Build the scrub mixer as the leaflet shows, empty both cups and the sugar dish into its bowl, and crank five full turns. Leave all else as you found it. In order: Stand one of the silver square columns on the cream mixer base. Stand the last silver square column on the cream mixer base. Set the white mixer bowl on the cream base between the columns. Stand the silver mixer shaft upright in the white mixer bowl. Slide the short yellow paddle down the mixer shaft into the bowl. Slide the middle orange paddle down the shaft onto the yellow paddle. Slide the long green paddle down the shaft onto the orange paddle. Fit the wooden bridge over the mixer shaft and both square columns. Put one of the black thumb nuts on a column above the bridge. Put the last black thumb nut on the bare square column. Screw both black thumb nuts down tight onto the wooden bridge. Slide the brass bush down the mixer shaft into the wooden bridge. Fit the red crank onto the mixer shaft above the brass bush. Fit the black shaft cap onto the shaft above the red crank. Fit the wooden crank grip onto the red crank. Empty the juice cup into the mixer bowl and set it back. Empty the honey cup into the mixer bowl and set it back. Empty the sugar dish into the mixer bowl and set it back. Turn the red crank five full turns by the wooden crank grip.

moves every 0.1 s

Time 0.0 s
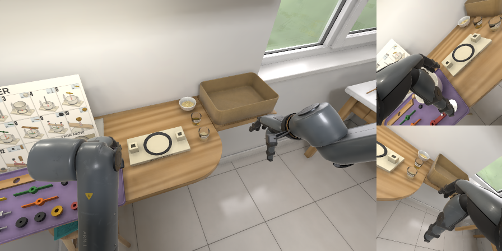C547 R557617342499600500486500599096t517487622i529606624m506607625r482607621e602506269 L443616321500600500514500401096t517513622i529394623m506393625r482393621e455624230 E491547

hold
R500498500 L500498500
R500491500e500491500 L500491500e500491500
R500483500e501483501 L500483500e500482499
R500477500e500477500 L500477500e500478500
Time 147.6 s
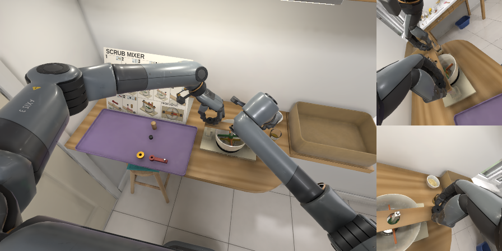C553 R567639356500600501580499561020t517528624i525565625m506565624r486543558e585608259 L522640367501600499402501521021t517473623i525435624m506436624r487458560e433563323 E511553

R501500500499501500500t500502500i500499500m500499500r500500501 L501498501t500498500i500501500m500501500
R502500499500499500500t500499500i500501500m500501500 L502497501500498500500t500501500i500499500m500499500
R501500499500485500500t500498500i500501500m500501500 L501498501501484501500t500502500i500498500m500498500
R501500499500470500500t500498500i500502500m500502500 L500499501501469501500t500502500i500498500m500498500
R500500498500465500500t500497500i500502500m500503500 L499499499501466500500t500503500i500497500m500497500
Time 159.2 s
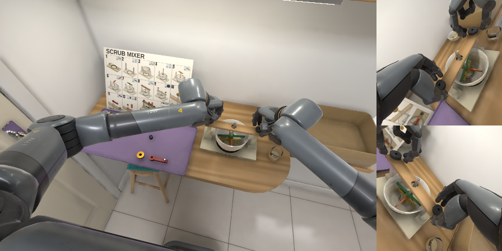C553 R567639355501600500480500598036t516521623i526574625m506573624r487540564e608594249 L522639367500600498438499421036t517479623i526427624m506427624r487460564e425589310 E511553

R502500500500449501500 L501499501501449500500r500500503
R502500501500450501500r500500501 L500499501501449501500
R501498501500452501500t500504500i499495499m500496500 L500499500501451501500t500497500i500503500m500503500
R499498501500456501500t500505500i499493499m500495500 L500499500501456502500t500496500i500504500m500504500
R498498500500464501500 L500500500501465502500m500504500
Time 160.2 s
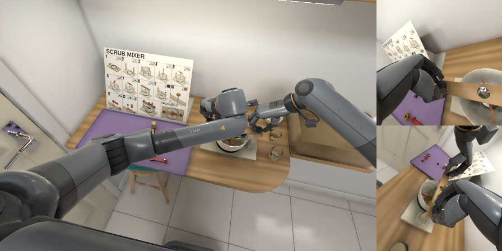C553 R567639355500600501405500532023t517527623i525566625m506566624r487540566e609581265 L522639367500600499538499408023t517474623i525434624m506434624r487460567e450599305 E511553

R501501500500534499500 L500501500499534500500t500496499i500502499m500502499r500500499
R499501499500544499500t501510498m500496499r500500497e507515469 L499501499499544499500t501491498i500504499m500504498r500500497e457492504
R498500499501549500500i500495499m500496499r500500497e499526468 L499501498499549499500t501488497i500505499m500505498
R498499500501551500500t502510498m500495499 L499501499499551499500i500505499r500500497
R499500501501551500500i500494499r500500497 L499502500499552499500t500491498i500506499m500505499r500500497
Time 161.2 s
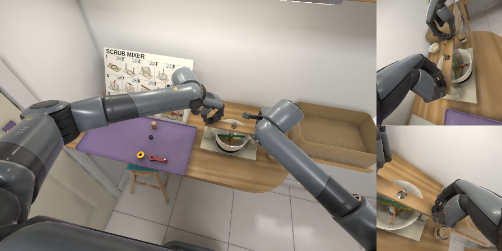C552 R567639355499600500545500589020t516529623i525565624m506565624r487541558e596605252 L522639368499600499403499475019t517471623i525436624m506436624r487460559e424579316 E511553

R500500501500542499500t502509498i500495499m500496499r500501499 L500502500499542499500t500492498
R500499501500532499500t501508498 L500501499498533499500m500503499r500499499
R500499500499516499500t501507498i500496499m500497499r500501499 L501501499498517499500r500499499
Rt501506499r500501499 Lt500493498r500499499
Rt501505499i500497499
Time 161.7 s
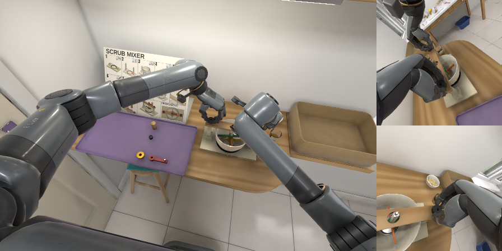C553 R567639355500600500580500560020t516529623i525566624m506565624r486542557e585609258 L522639367501600499402501521020t517472623i525436624m506436624r487458557e433576319 E511553

Rm500497499
Rt501505499r500500501
Rt501504499i500498500m500498499 L500502500t500493499i500503499r500499500
R500500500500501500500t500502500i500499500m500499500 L499502500t500497500i500501500m500501500
Rt500499500i500501500m500501500r500500499 L499502500t500501500i500499500m500499500r500501500
R500501500500488500500t500499500m500501500 L499503500500488501500i500499500r500501500
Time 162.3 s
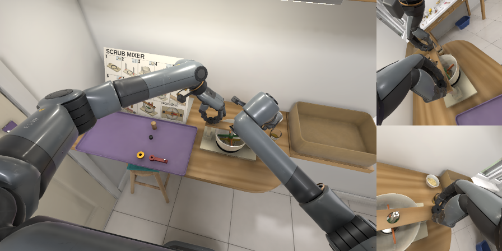C553 R567639355500600500580500560022t516527624i525566625m506566625r486543557e584609259 L522639368501600499402501521021t517473623i525435624m506435624r486457557e433576319 E511553

R500501500500471500500t500498500i500502500m500502500 L499503500500471501500t500502500i500498500m500498500
R500500499500460500500t500498500i500503500m500503500e534488479 L500502498500460501500t500502500i500498500m500498500e475516485
R500500499500455500500t500495500i500505500m500505500r500500501 L502500497501455500500t500504500i500495500m500495500e483532478
R501500499500452501500t500494500i500505500m500505500r500499505 L502499499501452500500t500506500i501494500m500494500r500501505
R501500499500450501500t501495500m500504500r500497506 L502499500501450500500t500504500e502532479
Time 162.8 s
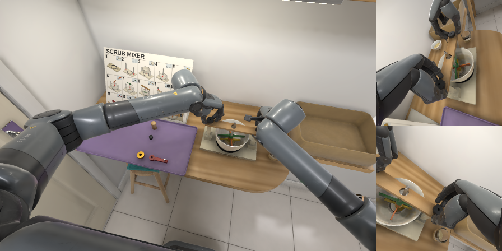C552 R567639356500600500520500598032t516522624i526572625m506571625r487542558e601602250 L521640367500600498413499452031t517477623i526430624m506430624r487459558e424586311 E511553

R501500500500449501500r500498507 L502499501502449500500m500497500r500500506
R501500500500448501500r500499505 L502499501502448500500i500499500r500501505
R502500500500448501500r500500504 L501499501501448501500r500501504
R502500501500449501500 L500499501501448501500r500501503
R501499501500451501500t500505500i500496500m500496500r500500502 L500499501501450501500t500497500i500503500m500503500e544510497
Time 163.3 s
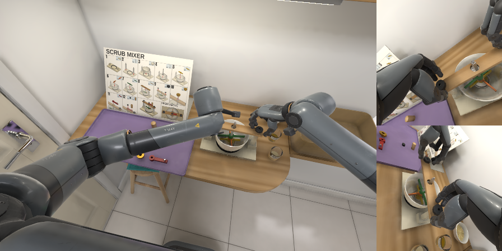C553 R567640355501600500439500579037t517520624i526573625m506573625r487540566e612585255 L522640368501600498480499402036t517480623i526427624m506427624r487460565e437600303 E511553

R500498501500455501500i500495500m500495500r500500501 L500499500501455501500t500496500i500504500m500504500
R499497501500464501500t500505500m500495500 L500499500501464502500m500504500
R498498500499480501500t500504500i500495500m500495500 L500500499500480502500t500497500i500504500m500504500
Rt500504500 L500500499500493501500t500498501m500504501
R499499499t500503499i500498499m500498499r500500499 L499499499t500498500i500504500
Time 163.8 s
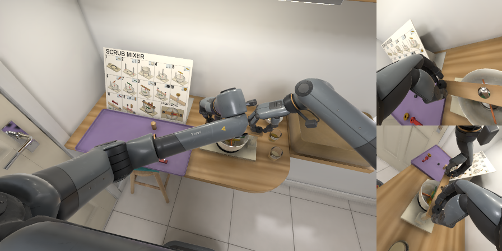C553 R567640355500600501404499529023t517526624i525566625m506566625r487540567e608582265 L521640367500600499541499409026t517475623i525433624m506433624r487460566e452602302 E511553

R500499499500505500500t500508498i500497499m500497499r500500497 L499499499500505500500t500497500m500502500
R500500500500519500500t501512497i500494499m500495498 L500500500499520500500i500501500m500502499
R501500500500534499500r500500497 L500501500499534500500t500493499i500502500m500504499r500499498e465497504
R499500499500544499500i500494499m500494498r500500497e506517468 L499501499499544500500t500489498i500504499m500506498r500500497
R498500499501549500500r500500497e497528468 L498502498499549499500t500488497i500505499
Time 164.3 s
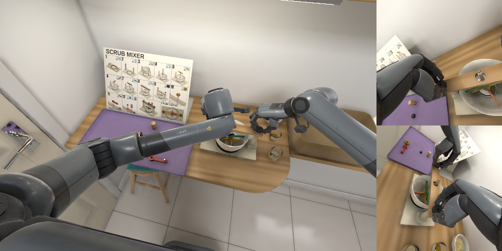C553 R567640355501600500426501568020t516529623i525565625m506565624r487540563e611585256 L522639368500600499497499400020t518472623i525435624m506435625r487460565e439600304 E511553

R498499500501551500500t502509498r500500497 L499502499499551499500i500505499m500507498r500500497
R499499501501551500500t502508498i500496499m500496499r500500497 L499503500499552499500t500493498i500504499m500506498r500500497
R499500501501552500500t502507499 L499503500499552499500t499494499i500503499m500505499r500500497
R499500501501552499500t501506499i500497499m500497499r500501498 L498504500499552499500t499495499i500502499m500504499r500500497
R499499501501550499500t501505499 L497504501498550500500t499495499i500501500
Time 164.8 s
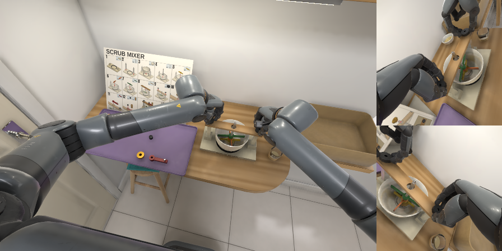C552 R567639355499600500513500599021t517528623i525565625m506565624r487541559e602601249 L522639368500600500416500446020t518472623i525436624m506435625r487460560e424588310 E511553

R500499501500548499500t501505499i500498499m500498499r500501499 L497504501498547500500t499495499m500503499r500499498
R500500501500545499500t501504499r500501500 L498503501498544499500
R500500501500541499500r500501501 L499502500499542499500t499496499r500499500
R499500500499530499500t500502500i500499500m500499500r500500501 L500502500499530499500t500498500i500501500m500502500
R499500500499514499500t500500501i500500501m500500501r500499500 L500502500499514500500t500501500i500500499m500500501r500501501
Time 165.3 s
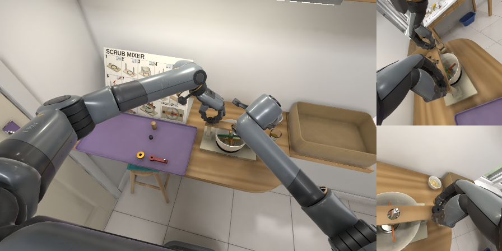C553 R567639355499600501578500562022t517527624i525566624m506566624r487542559e584609258 L522639368501600500402501518021t518472623i525436624m506435625r487459559e432579317 E511553

R500500500499494499500t500499500i500501500m500501500 L500503499499494500500i500499500m500499500r500501500
R501500499499474500500t500498500i500502500m500502500e523494487 L500503499500475501500t500502500i500498500m500498500
R500500499500461500500t500498499i500502499m500502499 L500502499500461501500t500502500i500497500m500498499e477516485
R500500499500455500500t500497500i500504500m500504500 L501500498500455500500t500503500i500496500m500497500e481524480
R500500499500451500500t500494500i501506500m500506500r500500504 L502499499501451500500t499505500i501493500m500493500r500500503
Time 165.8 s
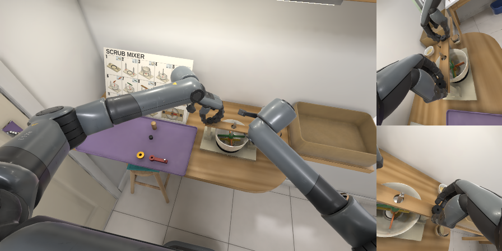C553 R567639356501600500541499591027t516525624i525569624m506569624r487541558e595605251 L521640367500600498404499471027t518476624i525432624m506432625r487460559e425585312 E511553

R500501499499449501500r500499506 L502499500501449500500m500494500r500500505
R501501499499448501500 L502499500501449500500r500500506
R501500500500448501500r500500504 L501499501502448501500
R501500500500449501500r500500503 L501499501502447501500r500500503
R502500501500449501500 L501499501501448501500
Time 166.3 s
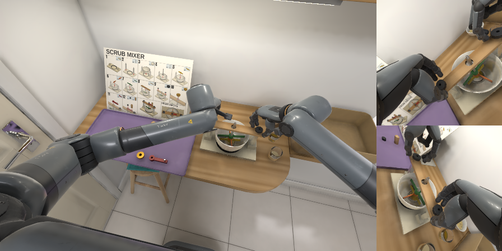C553 R567640355501600500457500590037t516520624i526574624m506573625r487540565e611589251 L522640367500600498460499408037t517479624i526427624m506426625r487460565e433599304 E511553

R501499501500450501500t501505500i500497500m500496500 L500499500501450501500t500496500i500502500m500504500
R500498501500454501500t501506500i500496500m500495500 L500500500501454501500t500495500i500504500m500505500e543506497
R499498500499462501500i500496500m500495500 L500500500501462501500t500495500m500505500
R498498500499478501500t500505500i500496500m500495500 L500499500500479501500t500496500i500504500m500505500
R498499500i500496500m500496500 L499499499500493501500t500496500i500504500m500504500
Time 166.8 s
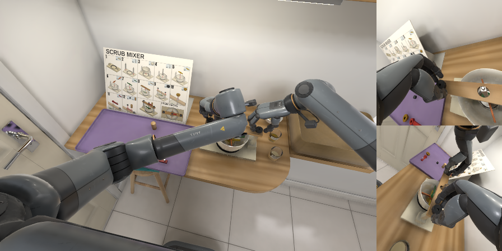C553 R567639355500600501405500532027t517525624i526570624m506568625r487540566e608582264 L522640367501600499538498408027t517475624i526430624m506431625r487460566e451602301 E511553

R499499499500499500500t500501500i500499500m500499500 Li500504500
R499499499500504500500t500505499i500498500m500497499r500500499 L500500499500504501500t500499499i500499500
R500500500500518500500t501510497i500496499m500495498r500500497 L500501500500518500500t500494498i500501499m500504498r500500498
R501501500500533500500t501512497i500495499m500494498 L500501500499533500500t501490497i500503499m500506497r500500497
R499501499500543500500i500495499m500494498r500500497e506516469 L499501499499543500500t501489497e458495504
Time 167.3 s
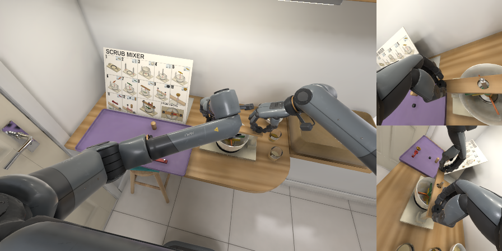C553 R567639355500600500411500546020t517529623i525567624m506565624r487540564e611583259 L522640368500600499523499403021t517471623i525433624m506434624r487460565e445602302 E511553

R498500499500548500500t501509498r500500497e497527469 L499501499499549499500t500490498i500503500r500500497
R498500500501550500500r500500497 L498502499499551499500t499496499i500501500m500504499r500500497
R498500501501551500500t501508498i500496499m500495498r500500497 L498503500499552499500t499498500i500499500m500503499
R499500501501552500500t501507498i500497499m500496499r500500497 L499503500499552499500r500499498
R500500502501552499500t501506499 L499503501499552499500
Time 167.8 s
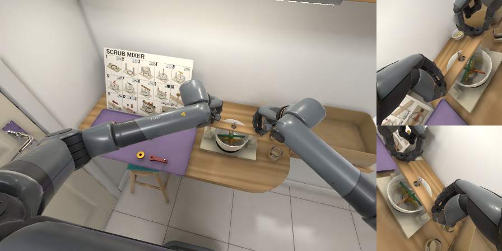C552 R567639355499600500492500600020t516529623i525566624m506565624r487540559e605598248 L522639367500600499430499429020t518471623i525434624m506434624r487460561e426593307 E511553

R499500501501551499500t501505499i500498499m500497499r500501498 L498503501498551500500
R499500501500550499500 L498503501498550500500t499494499i500501500
R500500501500547499500i500498500r500502500 L499502501499547499500
R500499501500542499500 L499502501499542498500t499492498i500502500m500505499r500499499
R500499501500529499500t502507499i500497500m500496499r500501500 L500502500499530499500
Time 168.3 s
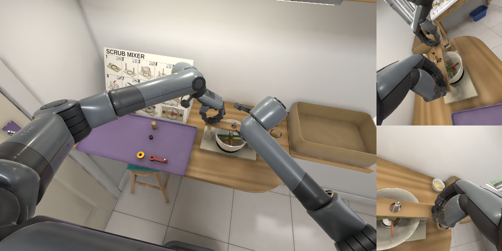C553 R567640355499600501572500569021t516528623i525566625m506565625r487542558e586609256 L522639368500600500400500509020t518471623i525434624m506434624r487459560e430580316 E511553

R499499501499513499500t502506499 L500501499499514499500t499491497i500503499m500506498r500499498
hold
R500500499t501504499m500497499 L500502499
R500500499500500500500t500503499i500498499r500499501 Lt499492498r500500498
Rt500502500i500499500m500499500r500500501 Lt499496499i500501500m500503499r500500499
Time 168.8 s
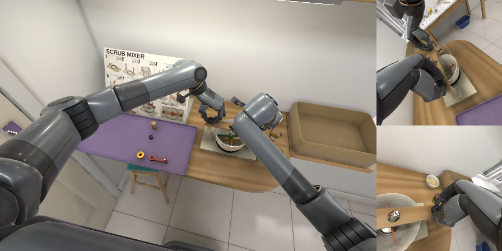C553 R567639355500600501580500560021t517528624i525566625m506565625r487542558e582610258 L522639368501600499402501521019t518470622i525435624m506434624r487458558e433580317 E511553

R500500501500501500500t500501500i500501500m500501500r500501500 Lt501500500i500499500m500499500r500500501
R500500501500491500500t500499500r500501499 L501503500499491501500t500501500
R500501500500474500500t500499500i500502500m500502500 L501503500500475501500t500502500i500498500m500498500r500500501
R501501499499461500500t500498500i500502500m500502500e534490480 L500503499500461501500t500502500i500497500m500498500e476517484
R501500498499455500500t500497500i500504500m500504500 L501500498501454500500t500503500i500496500m500497500e480525479
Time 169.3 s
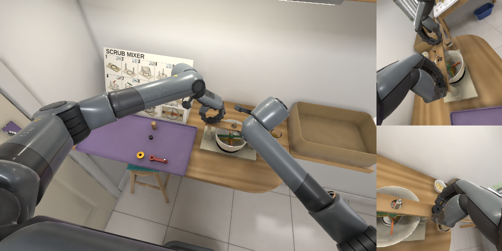C553 R567640355500600500556500583025t517526624i525568625m506568625r486543557e590608253 L521640368499600498401499488024t518473623i525433624m506431624r487458558e427583314 E511553

R500500499500452501500t500493500i501506500m500506500r500498504 L502499498501451500500t500506500i500495500m500495500r500501503
R500500499500450501500i500504500r500499505 L502498499501450500500t499506501i500496501r500501505
R501500500500448501500t500496500r500499505 L502499500502448500500r500501505
R502500501500448501500r500499505 L502499501502447500500r500501505
R502500500500448501500r500499504 L501499501501448500500i500499500
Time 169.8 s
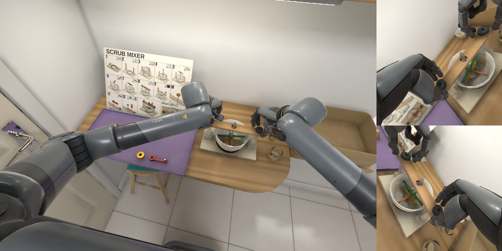C553 R567640355501600500466500594037t517520624i526573625m506573625r487541563e608594249 L522640367501600498451499413036t517479624i526427625m506427624r487459564e429598304 E511553

R502500500500449501500 L500499501501448501500
R501499501500450501500t500505500i500496500m500495500r500500502 L500499501501450501500t500496500i500503500m500503500r500500501
R500499501500455501500t500506500i499495500m500494500r500500501 L501498501501455501500t500494500i500505500m500504500
R499498501500463501500t500506500i499495500m500494500 L500499500501462501500m500504500e538500500
R499498500499478501500t500502500m500498500 L500499499501478501500t500495500i500505500m500504500
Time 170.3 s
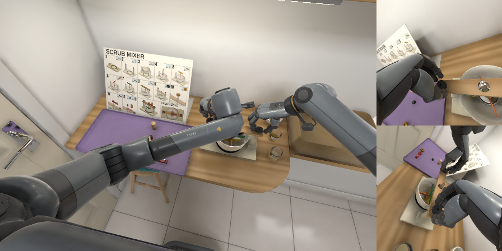C553 R567640355500600501407500536027t517525624i525569625m506568625r487540567e608584263 L522640367501600498535498406028t517475624i526431625m506430624r487459566e450603301 E511553

Rt500504499i500497500m500497499r500500499 Li500504500m500504500
R499499499500499500500t500502500i500497500r500499500 L499499499500499501500t500501500i500501500m500499500
R499500499500504500500t500503499m500497499r500500499 L499500499500504501500t500496499i500502500m500501500
R500500500500518500500t501508498i500496499m500496499r500500498 L500501500500518500500t501490498i500504499m500504499r500500497
R501500500500533499500t501512497i500495498m500494498r500500497 L500502500499532500500t500492498m500504499
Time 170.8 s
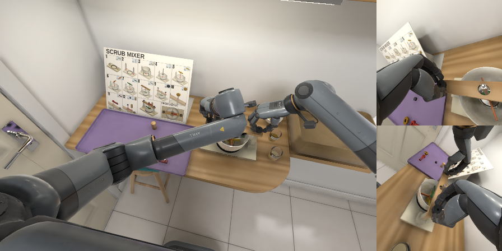C553 R567640355500600501408500540021t517528623i525566625m506565624r487540566e609584262 L522640368500600499530499405020t517471623i525434625m506433624r487459566e449603301 E511553

R500500499500543499500t501510498m500495499r500500497 L499501499499543500500t500496499i500503499r500500497
R498500499501548500500t501509498r500500497e504515471 L499502499499549499500t500495498r500500497e455490505
R498500500501551500500i500496499r500500497 L498502499499551499500t500496499r500500497
R498500501501552500500t502507498r500500497 L499502500499552499500i500502500r500500497
R499500502501553500500t502506499i500497500r500500497 L499503501499553499500r500499498
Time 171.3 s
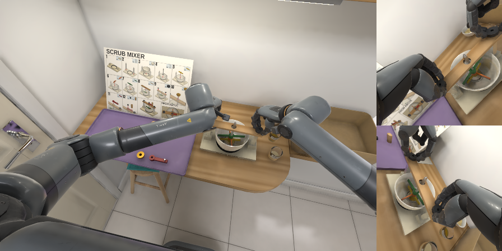C552 R567640355500600500473500596020t516528623i525565624m506565625r487540561e609593249 L522639368500600499445499417020t518471623i525435624m506434624r487459561e429597305 E511553

R500500501501554500500m500496499 L498503501498554499500t499495499r500499500
R499499501501552500500t501506499m500497499r500501498 L498503501498553500500t499493499
R499499501500550499500t500504499i500498499m500498499 L498503501499550499500i500503499r500499500
R500500501500546499500t500503499i500499499r500501500 L499502501499546499500t500491498m500503500r500500499
R500500501500541499500t501502499m500498499r500501502 L500502501498541499500t500492498r500500498
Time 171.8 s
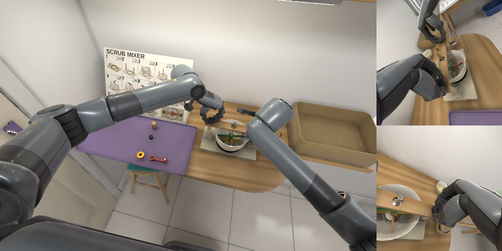C552 R567640355499600501562500578021t516528623i525566624m506565625r487541558e591607254 L521639368500600500400500496020t517471623i525435624m506434624r487458560e428582315 E511553

R500499501500528499500t501501500i500499500m500499500r500500501 L501502500498529499500t500497499i500502500m500502500r500500499
R500499500499513499500t500501500i500500501m500500501r500500499 Lt500501500i500500501m500500499r500500501
R500500500499492499500t500499500i500501500m500501500r500499499e508496498 L500502499500492500500t500502500i500499500m500499499
R500500500499473499500t500499500i500502500m500502500 L500503499500473501500t500502500i500498500m500498500
R500500499500460500500t500498500i500503500m500503499 L500503498500460501500t500502500i500497499m500497500e478520483
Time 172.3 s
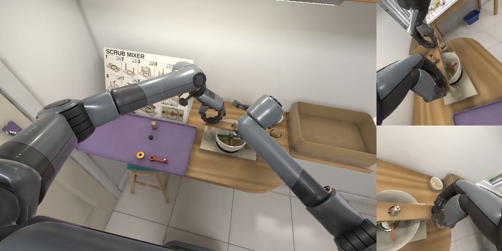C553 R567640355500600500567500574024t517526623i525567625m506566625r487541558e589607256 L522640368500600499400500502024t518473623i525434625m506432623r487458560e429581315 E511553

R500500498500454501500t500496500i500504500m500504500 L501500499501454500500t500503500i500496500m500496500e483528478
R501501498500451500500t500494500i501506500m500506500r500500504 L502498500501451500500t499506500i501494500m500494501r500501503
R501501500500449500500m500505500r500499506 L502498500501449500500m500496501r500501505
R501501500499448501500 L502499500502448500500r500501505
R501499500499448501500r500500504 L502499501502447500500t500502500
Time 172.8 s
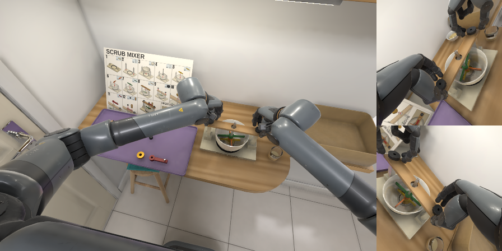C552 R567640355501600500492500600036t516521623i526573625m506573625r487540563e607595249 L521640367500600498429498429035t517479623i526427625m506427624r487459564e427596305 E511553

R502499500500448501500r500500503 L502499501502447500500r500500502
R502500501500449501500 L501499501501448501500
R501499501500451501500t500504500i500496500m500495500r500500501 L500498500501450501500t500496500i500504500m500503500
R500498501500455501500t500505500i500495500 L500498500501455501500t500495500i500505500m500504500e542504498
R498498501500463501500i500495500m500494500 L500499500501464501500i500505500m500505500
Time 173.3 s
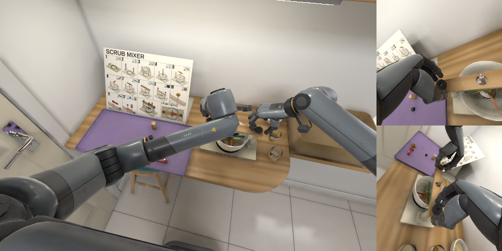C553 R567640355501600501415500553033t516522623i526572625m506571625r487540566e610582261 L521640367501600498516498401033t517478623i526429625m506428624r487459567e448604300 E511553

R498498500500480501500t500504500i499495500m500495500 L500499500501480501500t500496500i500505500m500504500
R499499500500494501500t500504500i500496500 Lt500497500m500504500
R499499499t501500500i500499500m500499500 Lt500499500i500501500m500501500
R500499499500505500500t501504499i500497499m500497499r500500499 L500499499500505500500t500497499i500502499m500502499
R500500500499519500500t501509498i500495499m500495498r500500497 L500500500500519500500t501492498i500505499m500504499r500500497
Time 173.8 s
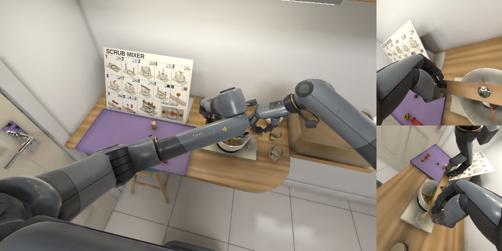C553 R567639355500600501405499532023t517526623i525566625m506566625r487540566e609582264 L522640367501600499538499407023t517473623i525434624m506433624r487459567e452604300 E511553

R500501500499534500500t501513497i499493498m500493497 L500501500499533500500t501488497i499507498m500506498
R499501499500543499500m500494498r500500497e506515469 L499501499499544500500t500494499i500504500m500503500r500500497e457495504
R498500499501548499500t501511497r500500497e498526469 L498502499499549499500t500497500i500502500m500501500r500500497
R499500500501551500500t501510498i500495499r500500497 L499503499499551499500r500500497
R499500501501552500500t502508498i500496499r500500497 L499503500499552499500r500499498
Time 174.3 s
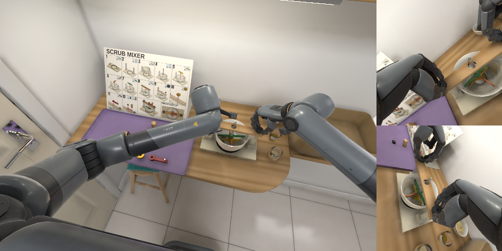C552 R567639355500600500457500590020t516528623i525565624m506564624r487540561e610591251 L522639368500600499460499408019t518471623i525436625m506435624r487459562e433600303 E511553

R499500501501553500500m500495498r500500497 L499503500499553499500
R499500501501554500500t502507499i500497499m500496499 L498504500498554499500t499496499r500499499
R499500501501552499500t501506499m500497499r500501498 L498504501498552500500r500500498
R500500501500550499500t501505499 L498504501498549500500t499497499r500500498
R500499501500546499500i500498500r500502499 L498503501498545499500i500501499m500501500
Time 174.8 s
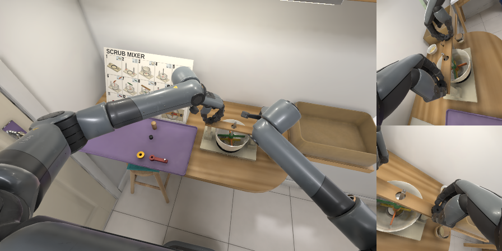C552 R567639356499600501550500587021t517528623i525565624m506564625r487541558e594606252 L522639368499600500402499481019t517471623i525436625m506435624r487458559e427585313 E511553

R500499501500540499500t501504499m500497499r500501500 L499503501498541499500
R499499501500526499500r500501501 L500502500499527499500t500496499i500502499
R499500500499511499500t501503499m500498499r500500502
Lr500500501
Rr500499502
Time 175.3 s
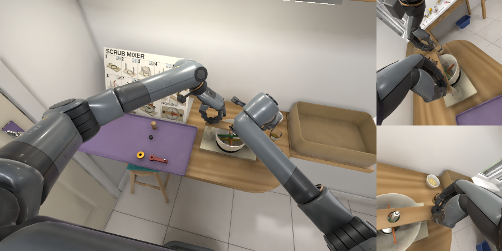C553 R567639355500600501580500560021t517527623i525565625m506564625r487542559e583609258 L522639368501600499402501520019t518471623i525436624m506435624r487458559e434581317 E511553

Rt501505499 Lr500500502
Rt501504499 L500503500499501500500t499497500r500500501
Rt500501500i500499500m500499500r500501499 Lt500499500i500501500m500501500r500500499
R500500500500497500500t500499500i500501500m500501500 L499503500500497501500t500501500i500499500m500499500
R500500500500483500500t500498500i500502500m500502500 L499503500500482501500t500501500i500498500m500498500r500500499
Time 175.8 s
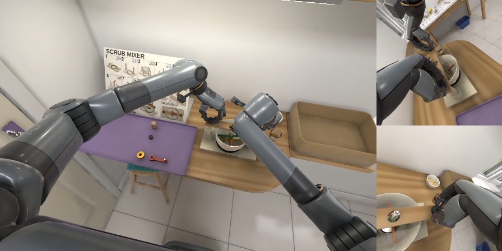C553 R567639355500600500579500562022t517526623i525566625m506565625r487542559e584609258 L522639368501600499402501520021t518472623i525436624m506435624r487458559e433581317 E511553

R501501500500467500500t500498500i500502500m500502500e529491482 L500504500500467501500t500502500i500497500m500497500e478512487
R500501499500456500500t500497500i500503500m500503500 L501503498500456501500t500502500i500497500m500497500e480524479
R500500499500451501500t500494500i501507500m500507500r500499502 L501500498501450500500t500506500i501494500m500494500r500500502
R501500499500448501500t500496500r500499504 L502498499501447500500r500501504
R501500499500446501500t500497500r500499505 L502498500501446500500r500501505
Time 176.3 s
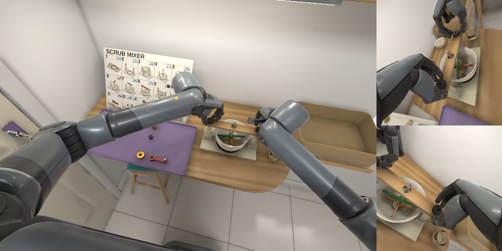C552 R567640355501600500511500599035t517521623i526573625m506572625r487541561e602601249 L521640368500600498417499444033t517478623i526429624m506428624r487459561e425592308 E511553

R501500500500447501500i500501500r500499505 L502499501502446500500i500498500r500501505
R501500501500448501500 L502499501502447500500
R502500501499449501500 L501499501501447500500r500500502
R502499501499449501500t500502500i500498500m500498500r500500501 L500499501501448501500t500499501m500501501r500500501
R500498501500453501500t500505500i499494500m500495500 L500499500501453501500t500496501i500503501m500504501
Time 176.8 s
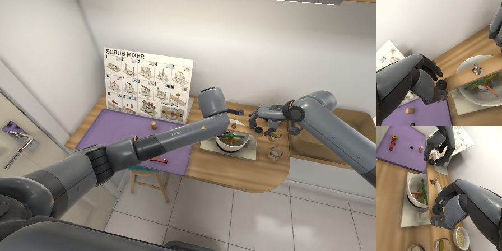C553 R567640355501600500424501565036t517520623i526573625m506573625r487540566e611584257 L521640368501600498501498400036t517479623i526427624m506427624r487460566e442604300 E511553

R498498500500459501500m500495500 L501499500501459501500e539498501
R498498500500474501500t500504500i499494500m500495500 L500499500501473501500t500494500i500504501m500506500
R499499500500490501500t500503500m500496500 L499499500501489501500t499495500i499506500m500505500
Rt500503500 L499500499t500496499i500503499m500503499
Rt500501500i500498500 Lt500492498i500505499m500504499r500500498
